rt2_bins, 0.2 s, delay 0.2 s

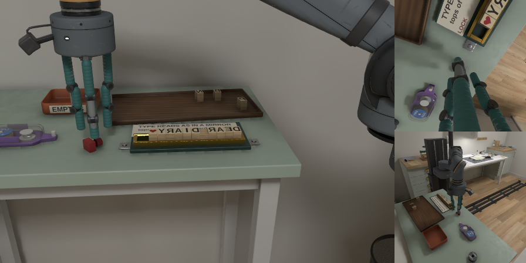R 630 -241 49, 0 0 -100, -93 37 0, 41. Camera 516 408 342, -11 -89 -43, -99 11 2

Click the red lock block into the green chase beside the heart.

0 128 128 121 128 128 128 174
